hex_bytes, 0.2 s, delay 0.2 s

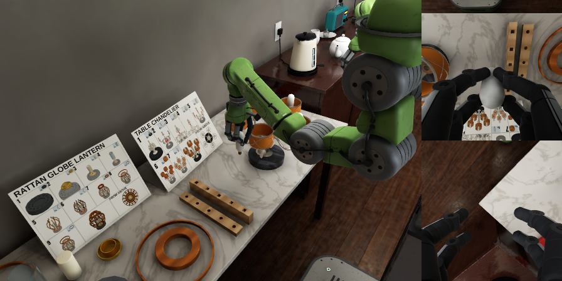R 610 577 1277, 0 100 -1, -100 0 -9, 60, tips 19 -38 147, 18 38 147, -18 38 146, -18 -38 147. L 53 619 853, 0 100 0, -68 0 -74, 3, tips 19 9 146, 18 -10 146, -18 -6 146, -18 7 145. Base. Camera 923, -5 58 81, 100 8 0

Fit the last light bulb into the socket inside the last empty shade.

80080080080080080085A80080080080080080080080080080080080086069076580D801418FFF800800800800800800800800800800800800800800800
